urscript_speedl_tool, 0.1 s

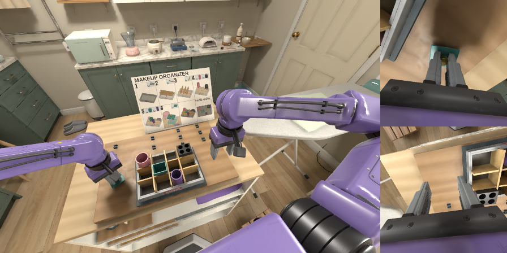R 112 418 278, 0 100 0, -96 0 -29, 52. L -296 534 235, 0 100 0, -72 0 -69, 14. Base. Camera 585, 0 71 70, 100 0 0

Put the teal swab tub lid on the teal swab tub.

speedl(in_tool([0.000, 0.000, 0.000, 0.00, 0.00, 0.00]), a=5) # right
rq_move(114) # right
speedl(in_tool([0.010, -0.003, -0.165, 0.00, 0.00, 0.00]), a=5) # left
rq_move(255) # left
set_base([0.000, 0.000, 0.00])
